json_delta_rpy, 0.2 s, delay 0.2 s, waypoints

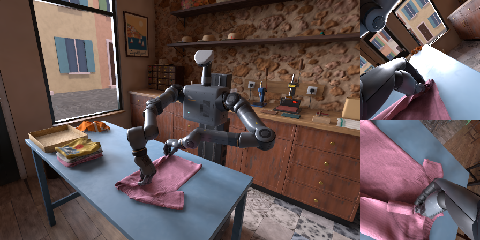R 650 47 38, 3 -39 -92, -5 92 -39, 0, tips 16 38 124, 24 52 125, 6 52 125, -13 48 121. L 362 -48 31, 2 -40 -91, -3 91 -40, 0, tips 16 -40 124, 24 -54 126, 6 -52 127, -13 -48 121. Base. Camera 1138 623 562, -76 -58 -30, -61 79 2

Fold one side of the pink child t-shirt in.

{"right": {"position": {"x": 0.3, "y": 2.8, "z": 0.0}, "rotation": {"roll": 2.0, "pitch": 0.5, "yaw": 0.0}, "thumb": {"thumb_x": 2.0, "thumb_y": 3.0, "thumb_z": -3.0}, "index": {"index_x": 1.0, "index_y": 6.0, "index_z": -1.0}, "middle": {"middle_x": 0.0, "middle_y": 10.0, "middle_z": -1.0}, "ring": {"ring_x": -1.0, "ring_y": 13.0, "ring_z": 1.0}}, "left": {"position": {"x": 0.3, "y": 2.8, "z": 0.0}, "rotation": {"roll": 2.3, "pitch": 0.0, "yaw": 0.0}, "thumb": {"thumb_x": 1.0, "thumb_y": -2.0, "thumb_z": -3.0}, "index": {"index_x": 1.0, "index_y": -6.1, "index_z": 0.0}, "middle": {"middle_x": 0.0, "middle_y": -8.0, "middle_z": -2.0}, "ring": {"ring_x": -1.0, "ring_y": -13.0, "ring_z": 1.0}}}
